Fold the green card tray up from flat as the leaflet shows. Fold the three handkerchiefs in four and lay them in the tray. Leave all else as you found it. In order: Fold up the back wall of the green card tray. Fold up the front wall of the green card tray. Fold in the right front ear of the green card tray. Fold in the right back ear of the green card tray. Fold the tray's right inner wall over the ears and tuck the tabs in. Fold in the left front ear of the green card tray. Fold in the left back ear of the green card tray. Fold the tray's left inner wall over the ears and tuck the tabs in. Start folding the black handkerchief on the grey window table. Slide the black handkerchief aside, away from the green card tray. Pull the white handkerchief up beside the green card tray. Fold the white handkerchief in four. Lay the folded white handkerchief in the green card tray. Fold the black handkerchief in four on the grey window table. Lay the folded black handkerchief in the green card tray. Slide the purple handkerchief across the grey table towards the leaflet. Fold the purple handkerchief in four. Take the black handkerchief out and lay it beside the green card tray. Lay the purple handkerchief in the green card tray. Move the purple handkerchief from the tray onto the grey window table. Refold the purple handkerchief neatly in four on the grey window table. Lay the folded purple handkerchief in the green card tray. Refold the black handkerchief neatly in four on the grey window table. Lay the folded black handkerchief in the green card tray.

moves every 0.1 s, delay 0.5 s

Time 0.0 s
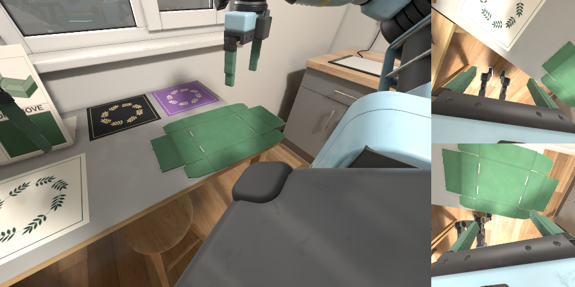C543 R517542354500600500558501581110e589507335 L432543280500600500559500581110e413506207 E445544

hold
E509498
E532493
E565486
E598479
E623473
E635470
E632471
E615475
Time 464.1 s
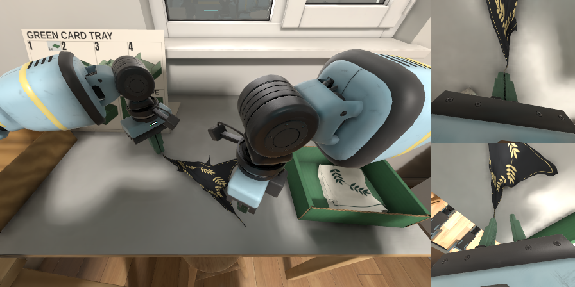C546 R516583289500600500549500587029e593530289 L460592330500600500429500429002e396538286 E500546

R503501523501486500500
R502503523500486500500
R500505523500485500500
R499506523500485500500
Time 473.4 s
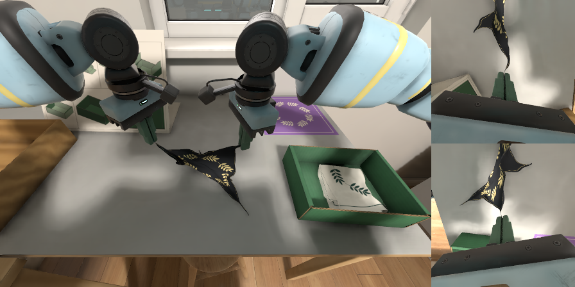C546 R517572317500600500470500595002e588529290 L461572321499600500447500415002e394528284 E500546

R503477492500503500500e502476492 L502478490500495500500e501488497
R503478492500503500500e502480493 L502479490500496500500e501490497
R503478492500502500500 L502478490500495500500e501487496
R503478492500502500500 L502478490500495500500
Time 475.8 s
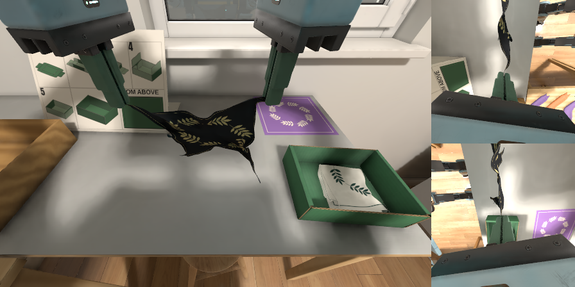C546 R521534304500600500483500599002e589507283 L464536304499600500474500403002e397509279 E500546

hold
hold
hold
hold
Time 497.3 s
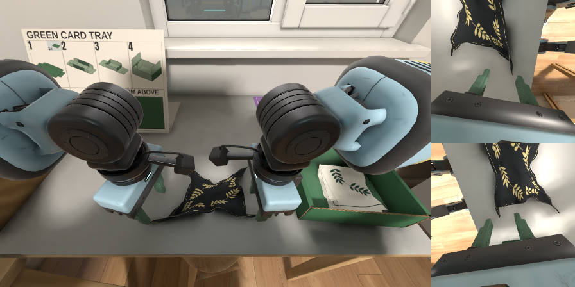C546 R522585286500600500496500600047e599529286 L468585287499600500475500403056e391531282 E500546

R498501507500494500504 L506501505500517500506e504499503
R498501507500494500500 L505501504500517500500e505502503
R498501506500494500500 L505501504500516500503e505501503
R499502505500495499500 L505501503500513500500e505502503
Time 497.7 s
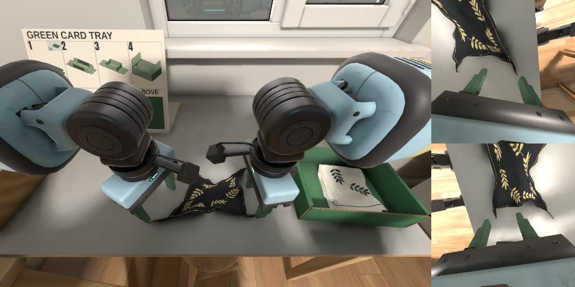C546 R521585289500600499485501599055e598530287 L471586288499600500448500414068e394532284 E500546

R499501504500497500500 L504500503500509500500e503500502
R499500502500498500500 Le501501501
R500500500500499500503 L500500500500501500500
R500500500500500500500
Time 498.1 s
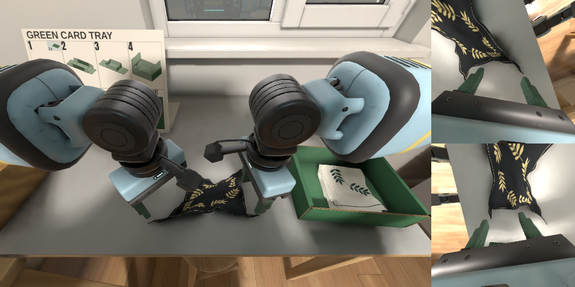C546 R520585292500600499476501597064e597530287 L473586291499600500428500430080e396533286 E500546

L500500500
hold
hold
R499502499500498500500 L500502498500499500500
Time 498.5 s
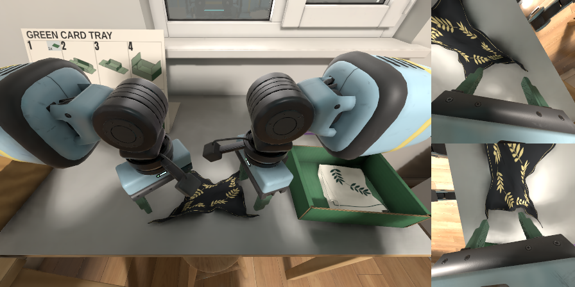C546 R519585294500600499470501595064e596531288 L475586292499600500419499441083e398533287 E500546

R497504499500495500504 L501504495499497500496
R496506499500492500500 L501507494499495500500
R496508499500491500500 L501510494499494500500
R497511499500492500500e495503502 L501511494500496500500
R497511499500495500500 L501511495500498500500
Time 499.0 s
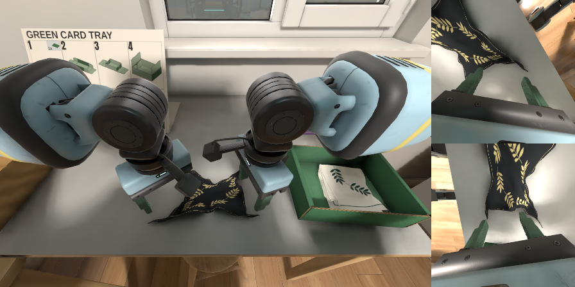C546 R519585294500600499470501595067e596531288 L475587292499600500419500441083e398533287 E500546

R498510500 L500509498
R500508500 L500507499
R500505500 L500504500
hold
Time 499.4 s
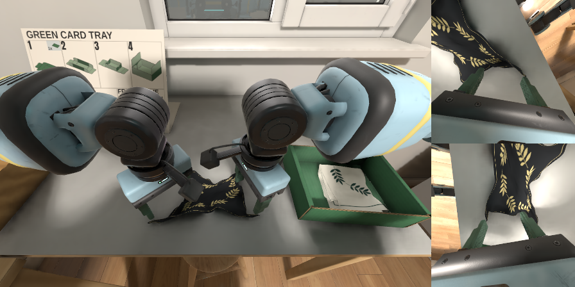C546 R518588293500600499461501592071e595532288 L475589289499600499423499436079e398534287 E500546

hold
L500501500
hold
R500503500 L500504500
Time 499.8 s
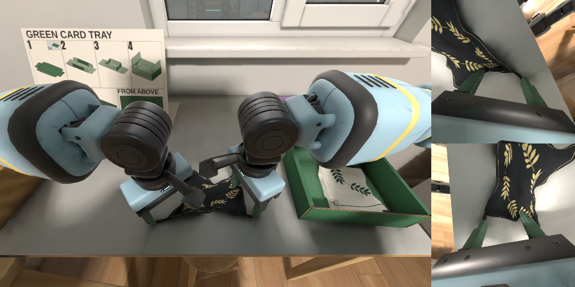C546 R517592293500600499456501590071e594534289 L475593288499600499424499435079e398537287 E500546

R500506500 L500507500
R500507500 L500508500
R501509500 L499509500
R501510500 L500510500
R500511500
L500511500
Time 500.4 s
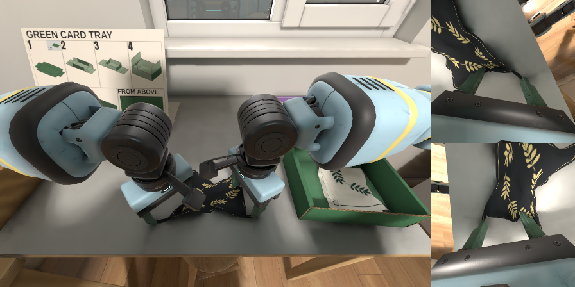C546 R517593293500600499457501590071e594534289 L475593288500600499424499435079e398537287 E500546

hold
hold
R501512500499501499503 L499511501499499501500
R502513500499502499503 L498512502499498501500
R502514500499504499503 L497513504499495501500
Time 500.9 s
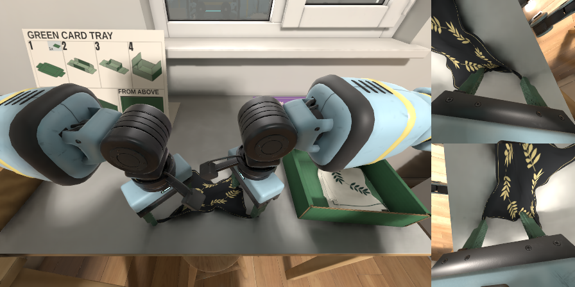C545 R517593294500600500457500590071e594535290 L475594289500600500424500435079e398537288 E500546

R503514500499506499500 L496513505499492501500
R503514499499507500503 L496513506499491501503
R503514499499507499500 L496513507499491501500
R503515498499507499504 L495513507499491501500
R503515498499507499500 L495514508499491502500
R503515499499507499503 L495514508499491502503
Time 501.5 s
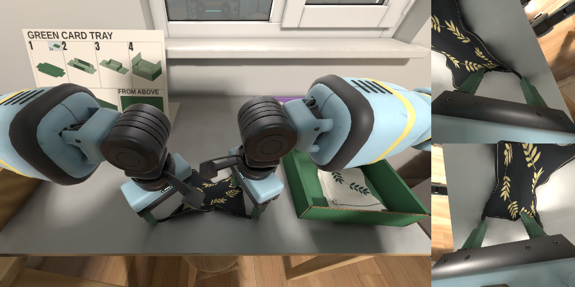C545 R517593294500600500459500591075e594535290 L475594289500600500426501432079e397538288 E500546

R504514499499507499500 L495514507499491502500
R504515499499507499504 L494514507499492502503
R504515499499507499500 L494514508499492502500
R503515499499506499504 L494514508499492501503
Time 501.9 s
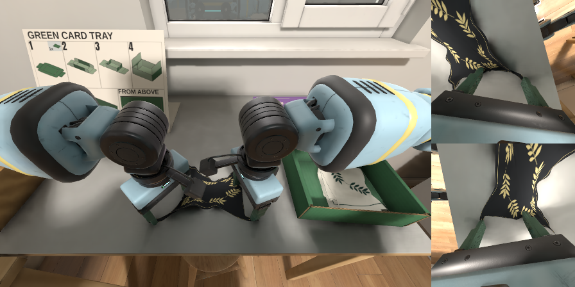C545 R517593294500600500467500594080e594535290 L474594290501600500434500425083e396538287 E500546

R503515498499506499500 L494514508499492501500
R503514499499506499504 L494514508499492502503
R503515498499506499500 L495514508499492502500
R504515499499506499504 L494514507499493502503
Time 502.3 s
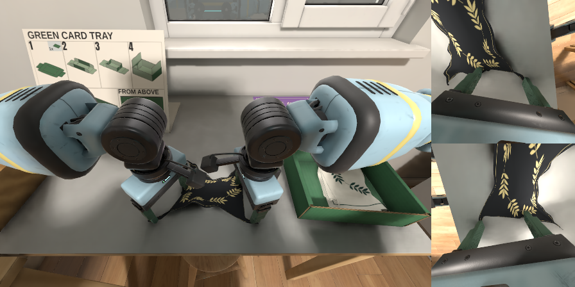C545 R518593293499600500477500597086e595535289 L473594293501600500444500417088e396538287 E500546

R504515499499506499500 L494514507499492502500
R504515499499506499505 L494514507499493502504
R503515498499506498500 L494514508499493501500
R503515499499505498503 L494515507499494501500
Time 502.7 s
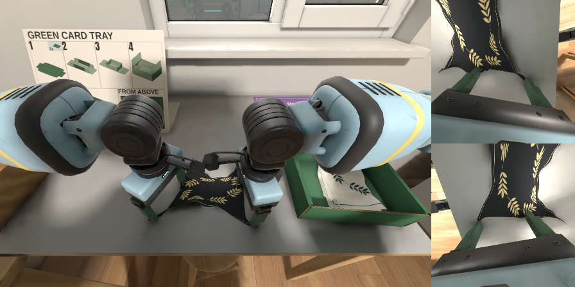C545 R518593293499600499483500599092e596535289 L473594295501600500452500412094e395538286 E500546

R503515499499504499500 L494515507499495502500
L495514505499496502500
L496514504
hold
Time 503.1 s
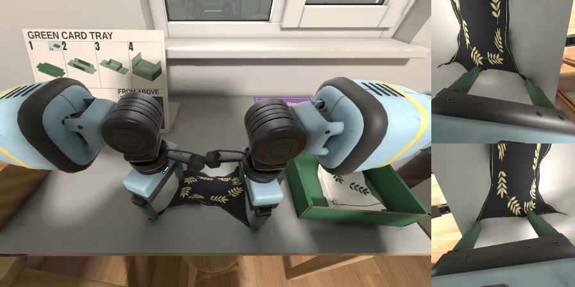C545 R519593292499600500491500600099e596536289 L472594297501600500461500408100e394538286 E500546

hold
hold
hold
hold
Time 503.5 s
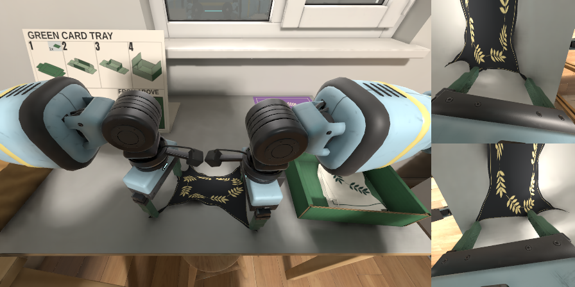C545 R519593292499600500495500600101e597536289 L471594298501600500467500406101e394539286 E500546

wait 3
R503515500 L496515503499498501500
R505515501499501498500 L494515503499496501500
R506515503499500498503 L493515502499494502503
R508515505499498498500 L492514500499492502500
R509515507499497498500 L492515498499491502500
R509515508499498498500 L492515496499491501500
R509515509499498498503 L492515495499491501500
R509515509499497498500 L492515495499491502500
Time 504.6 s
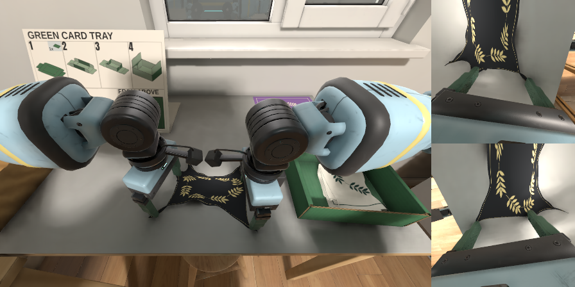C545 R519593292499600500495500600101e597536289 L471594298502600500469500405101e393539286 E500546

R508515508499497498500 L493515495499491502504
R508515509499498498500 L493515495499491501500
R509515509499498497503 L492515495499492501504
R508515508 L493515496499493502500
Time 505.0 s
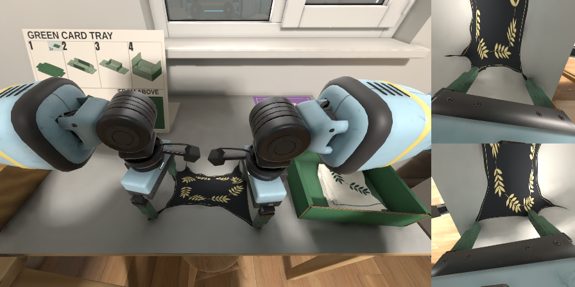C545 R521593294498600499491500600103e598536288 L469594298501600500480500402103e392539285 E500546

R507515505499499498500 L494516497499495502500
hold
hold
hold
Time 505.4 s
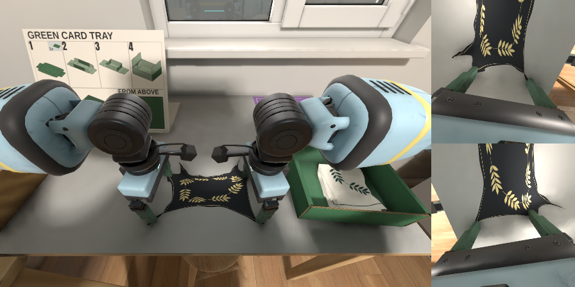C545 R522593296498600499487500599105e600536287 L468594296502600500490500401106e390539283 E500546

hold
hold
hold
hold
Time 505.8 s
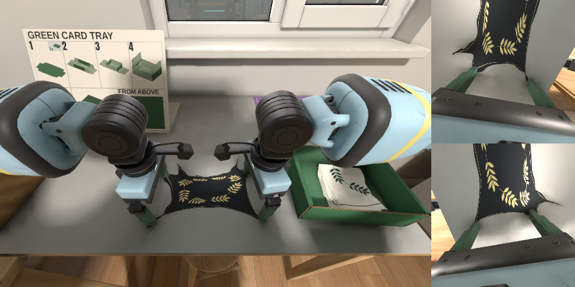C545 R523593298498600499485501599107e600537287 L467594295502600500497500400107e389539283 E500546

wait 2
R506516503500501497500 L495516497497500503500
R507516503500503497500 L494516497496501504500
R508516501499504498500 L493516499496502504500
R508516499499505498500 L493516501495503503500
R508516497499506497500 L493516504495503503500
R508517495499505497500 L493517505496503503500
R507517494499505498500 L493516506496503503500
R507517494499506498500 L492516507495503503500
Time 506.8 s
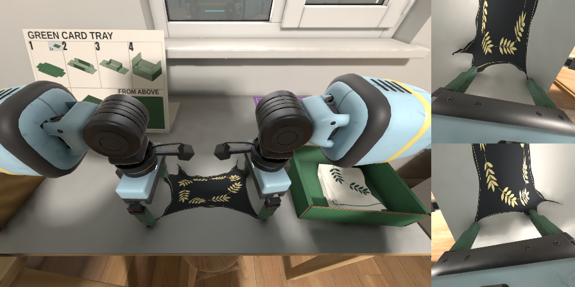C545 R523593298498600499487501599108e600537287 L466594295501600500496500400108e389539283 E500546

R507517494499506497500 L492516508496503503500
R507517493499506497500 L493516507496503503500
R507517493499506498500 L493516507496503503500
R507517493499506498500 L493516507496503503500
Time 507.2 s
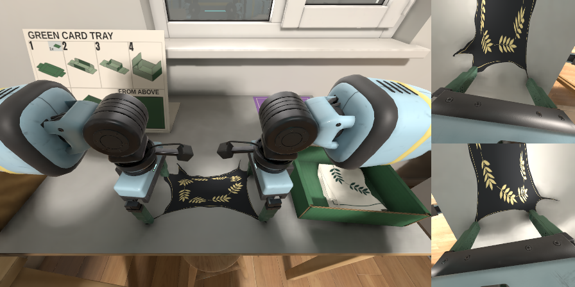C545 R524593297498600499493501600107e602537286 L466594296500600500491500400107e389539283 E500546

R506517494499505498500 L493516507496503503500
R506517495499503497500 L493516506
R505517496499502497500 L493516504496500503500
L494516503
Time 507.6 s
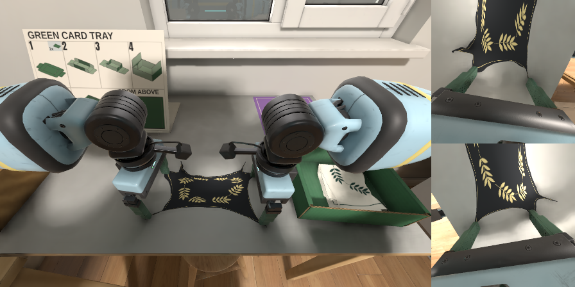C545 R526593295498600499502501600107e603537286 L465594299500600500484500401106e389539283 E500546

hold
hold
hold
hold
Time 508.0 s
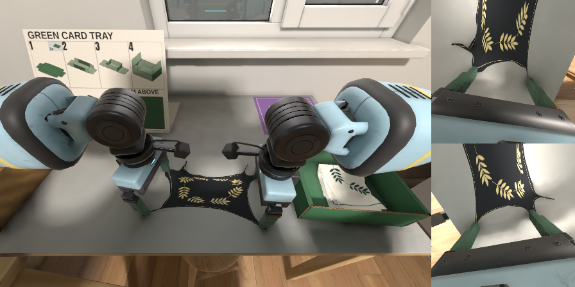C545 R526593294498600500508501600107e604537285 L464594300501600500479500402106e388540282 E500546

R505517496 L494517503
R505518495 L493518504
R505519495 L493519505
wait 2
R506520497 L492519503
R507520497
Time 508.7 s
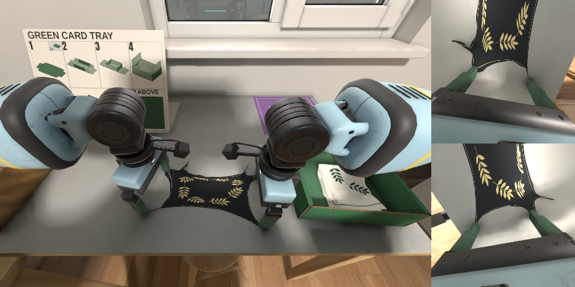C545 R526593293498600500508501600107e604537285 L464594301501600500479500402106e388540282 E500546

R508520497499499497500 L491519503496499504500
R509519497 L489519503
R510520497 L489519503
R510520497 L489520503
R511520497499498496500 L488520503
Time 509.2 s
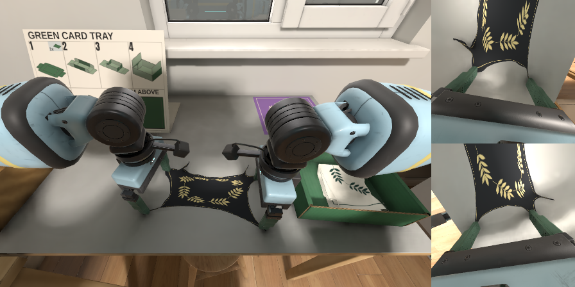C545 R526593293498600500509501600107e604537285 L464594301501600500478500402106e388540282 E500546

hold
R510519498 L489519502496498505500
L489519502
hold
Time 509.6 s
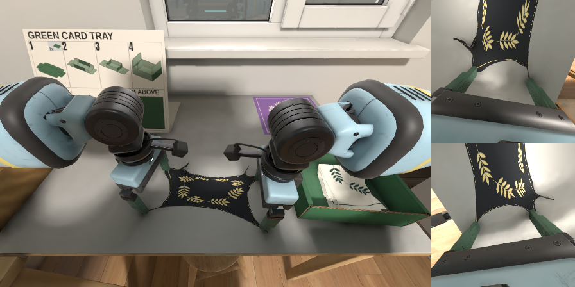C545 R527593293497600500508501600107e605537285 L463594301501600500477500403107e388540282 E500546

hold
L490519501496498504500
hold
hold
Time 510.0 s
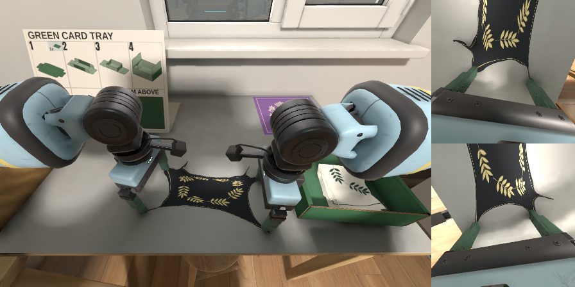C545 R527593292496600500507501600107e606537284 L463594302501600500477500403107e387540282 E500546

hold
hold
hold
hold
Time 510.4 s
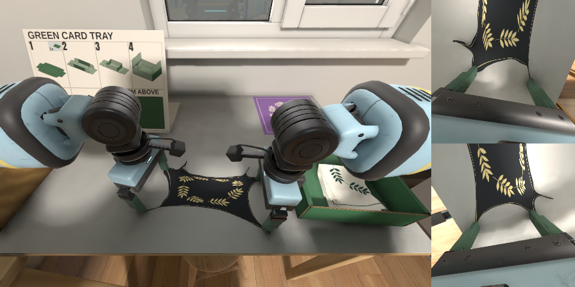C545 R527593292496600500507501600107e606537284 L462594302502600500476500403107e387540281 E500546

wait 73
L491519501
R508516501499498496500 L492516500496496505500
R506513504499497496500 L493512499496493505500
R504510510498495495500 L496510498496490504500
R500509515498494496500 L499509496496487503500
R497508516498493497500 L500508493495486503500
R496507517497492497500 L500508491495485503500
R497507517497490497500 L500508490496486502500
R497507517498489498500 L499508489496487502500
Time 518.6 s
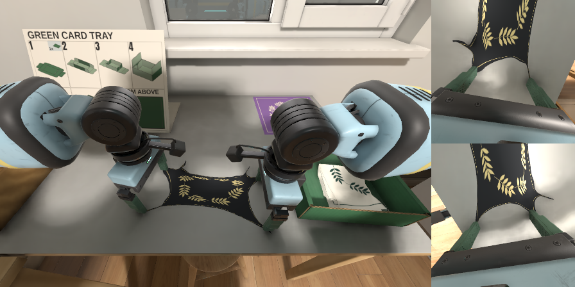C545 R528593292497600500506501600107e606537284 L462594302501600500478500403107e387540281 E500546

R497507517498488499500 L499507489495487501500
R498507517497488499500 L500507489495487501500
R498507517497487499500 L501507489495487501500
R497507517497487499500 L502507489496487501500
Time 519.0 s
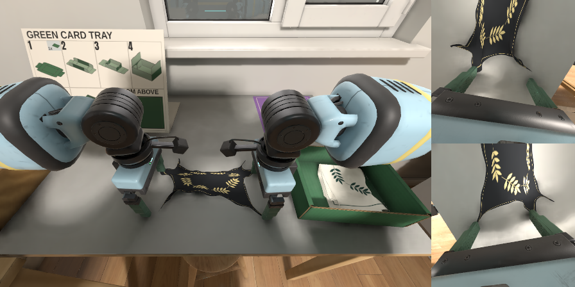C546 R527593298501600499496501600108e602537286 L463594300500600500494500400108e388540281 E500546

R496507517498487499500 L502507489496487500500
R495507517498488499500 L503507490496487500500
R494507517498488498500 L504507490495487500500
R494507516497487498500 L505507490495488500500
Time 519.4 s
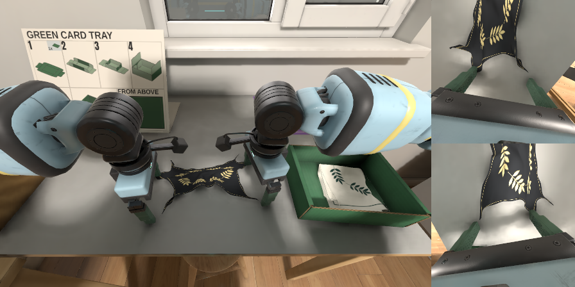C546 R525593306502600500478501598108e599537287 L463594296500600500516500401108e387540281 E500546

R494507516497487498500 L505507490496488500500
R494507516498487499500 L505507490496487500500
R493508515498487498500 L506506491496487499500
R492507515498487498500 L507506491496488499500
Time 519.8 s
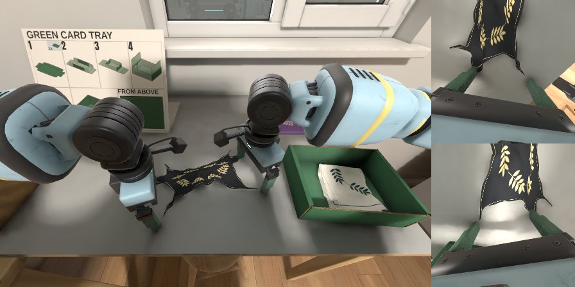C546 R523593313502600500460501592108e595538289 L465594292500600500534500406108e388540282 E500546

R492507515498487498500 L508506492496488499500
R491507514498487498500 L509506493496487499500
R491507514498487498500 L509506493496487499500
R490507514498487498500 L509506492496488498500
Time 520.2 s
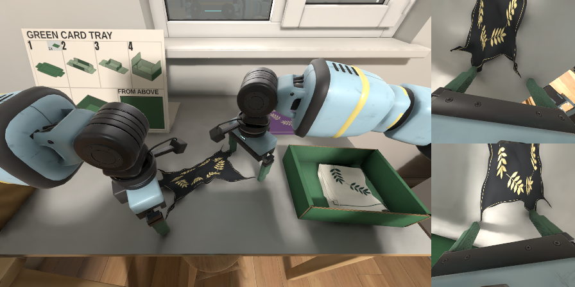C546 R521593319502600500445501584108e591538291 L467594289500600500548500412108e390540283 E500546

R490507514498487498500 L509506493497488498500
R489507513498487498500 L510506494497487499500
R488507512499486497500 L511506495497487499500
R488507511499486497500 L511506496497488498500
